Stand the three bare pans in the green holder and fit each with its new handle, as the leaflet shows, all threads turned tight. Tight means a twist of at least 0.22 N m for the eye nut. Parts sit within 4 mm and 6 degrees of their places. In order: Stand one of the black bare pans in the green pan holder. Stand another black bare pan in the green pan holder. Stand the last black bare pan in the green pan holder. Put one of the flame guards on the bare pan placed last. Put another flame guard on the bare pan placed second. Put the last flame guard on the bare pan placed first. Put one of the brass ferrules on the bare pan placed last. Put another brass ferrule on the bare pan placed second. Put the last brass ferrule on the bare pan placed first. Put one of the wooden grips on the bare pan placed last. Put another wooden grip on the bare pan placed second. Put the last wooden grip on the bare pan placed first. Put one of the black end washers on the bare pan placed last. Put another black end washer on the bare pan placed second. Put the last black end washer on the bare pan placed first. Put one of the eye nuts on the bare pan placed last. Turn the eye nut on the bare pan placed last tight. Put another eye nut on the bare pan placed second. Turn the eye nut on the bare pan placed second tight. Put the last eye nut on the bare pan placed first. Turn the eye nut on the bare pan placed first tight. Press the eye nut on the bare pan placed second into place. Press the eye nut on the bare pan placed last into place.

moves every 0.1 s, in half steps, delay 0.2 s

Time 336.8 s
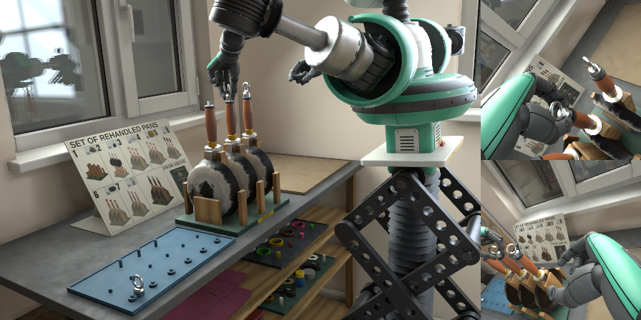C514 R547526619450548427417499556021t514522625i515572626m506543574r490540566l478539559e675505632 L491532570500600501540501408013t517467623i523437625m506440625r490457556l478459551e502481463

L496500498502600499500
L500500500502604499500
L501500502500608500500
L501500502499612498500
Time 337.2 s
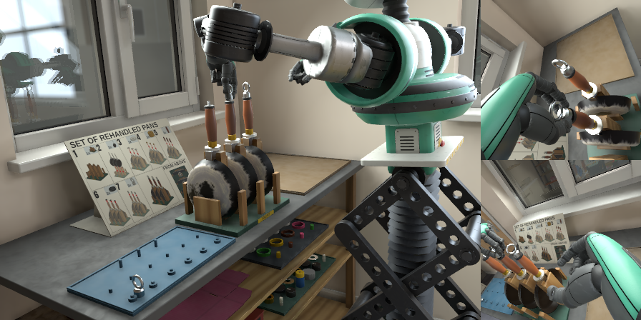C514 R547526619450548427417499556021t514522625i515572626m506543574r490540566l478539559e675504632 L490532570499600502470502405013t516467623i523437625m506439625r490457556l478459551e497493464

L501498502499614498500e485510605
L503498501499612498500t499490497i500505499m500504498
L503498501500612500500t500498500i500501500m500501500e502498613
L503498501499600498500t500501500i500499500m500499500
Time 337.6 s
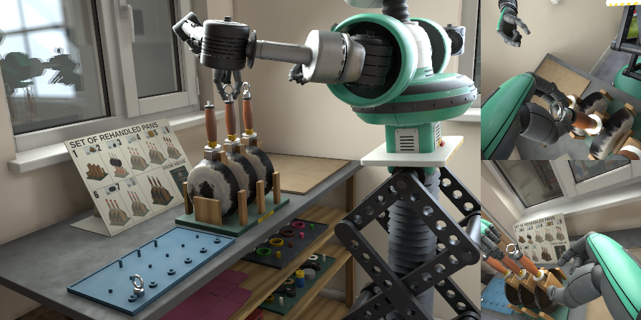C514 R547526619450548427417499556021t514522625i515572626m506543574r490540566l478539559e675504632 L490532570499600502411501455013t515467623i523437625m506439625r490457556l478459551e493498481

L503498501497558499500t500501500i499499500m500498500
L503498501497508499500t500502500i499498500m500497500
L502500496497450499500t500502500i500498500m500497500e493498457
L499500496499410498500t500502500i500497500m500497500
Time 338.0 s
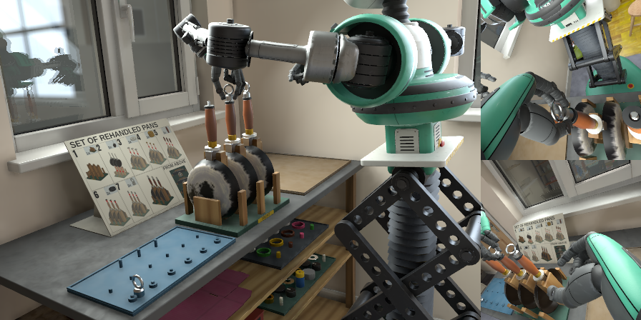C514 R547526619450547427417500556021t514522625i515572626m506543574r490540566l478539559e675505632 L490532571501600502400500508018t516469624i523435626m506438625r490457556l478459551e494498499

L499498496499392498500i500499500e496498395
L502498499499388496500r500500501
L503498501499388496500t500502500m500498500r500502503l500501503e514490398
L503500501501388497500t500501500
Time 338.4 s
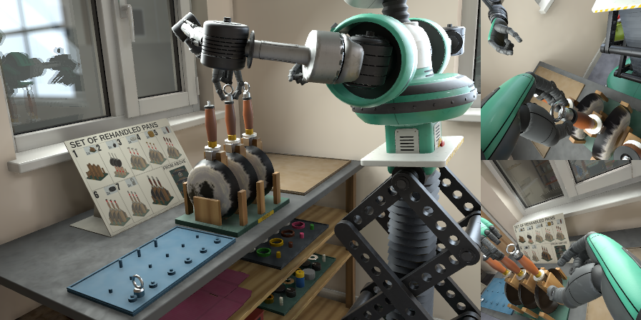C514 R547526619450548427417499556021t514522625i515572626m506543574r490540566l478539559e675505632 L490532570499600501414500448022t515471624i523433626m506435625r490457556l478459551e493498485

L502498499501388497500t500501500r500502503l501501504e526474419
L502498499501390497500t500501500r500500502l501501502
L502498499501394497500i501499500r500500502l501501502
L501498502501396497500r500500502l500501502
